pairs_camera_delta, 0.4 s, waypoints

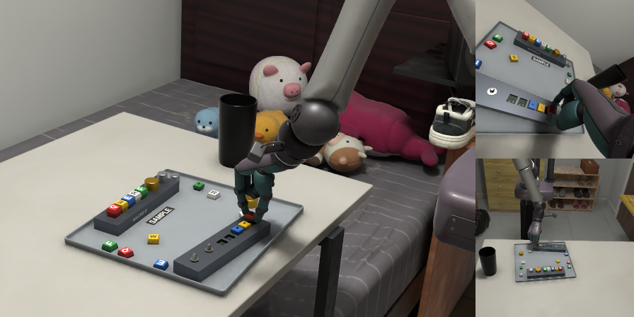R 25 96 1313, -5 91 41, -68 -33 66, 7, tips 15 31 125, 15 62 126, 7 44 71, -10 40 63, -22 39 57. Base. Camera 675, 5 -91 -41

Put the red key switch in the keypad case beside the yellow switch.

position x=+1 y=+2 z=+2 rotation rx=-0.2 ry=+3.5 rz=+1.5 grip=-7 thumb thumb_x=+0 thumb_y=+3 thumb_z=-1 index index_x=+0 index_y=-3 index_z=-1 middle middle_x=+0 middle_y=+0 middle_z=+0 ring ring_x=+0 ring_y=+0 ring_z=+0 little little_x=+0 little_y=+0 little_z=+0
